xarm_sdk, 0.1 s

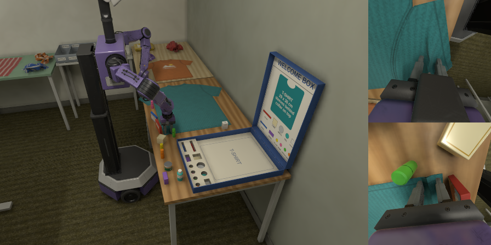R 339 -285 15, 1 0 -100, -100 -2 -1, 32. L 237 205 14, 0 0 -100, -100 -2 0, 31. Base. Camera 162 -1588 1056, 17 78 -59, 98 -22 0
right.set_servo_cartesian([339.1, -285.5, 14.6, -179.7, 0.1, -88.6])
right.set_gripper_position(287)
left.set_servo_cartesian([236.6, 205.3, 14.3, -179.9, 0.0, -88.7])
left.set_gripper_position(283)
base.move(0.0, 0.0, 0.0)

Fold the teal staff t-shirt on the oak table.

right.set_servo_cartesian([342.2, -285.6, 12.9, -179.8, 0.1, -88.6])
right.set_gripper_position(258)
left.set_servo_cartesian([240.2, 205.3, 12.3, -179.9, 0.0, -88.7])
left.set_gripper_position(248)
